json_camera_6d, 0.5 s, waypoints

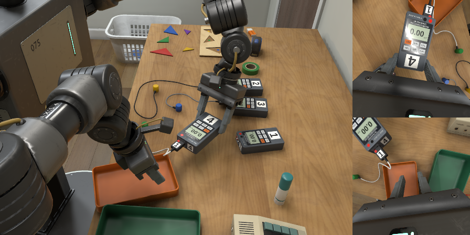R -46 123 756, 37 59 72, 37 62 -69, 34. L 92 13 881, -24 88 41, -75 -43 50, 65. Camera 686, 0 -75 -66
{"right": {"position": [-0.046, 0.123, 0.756], "rotation": [0.854, -0.521, -0.011, 0.370, 0.621, -0.691], "gripper": 0.034}, "left": {"position": [0.092, 0.013, 0.881], "rotation": [-0.613, 0.186, -0.768, -0.752, -0.434, 0.496], "gripper": 0.065}}

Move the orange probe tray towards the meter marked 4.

{"right": {"position": [-0.036, 0.171, 0.784], "rotation": [0.891, -0.450, -0.055, 0.275, 0.633, -0.724], "gripper": 0.034}, "left": {"position": [0.091, 0.013, 0.881], "rotation": [-0.613, 0.183, -0.769, -0.752, -0.433, 0.496], "gripper": 0.055}}
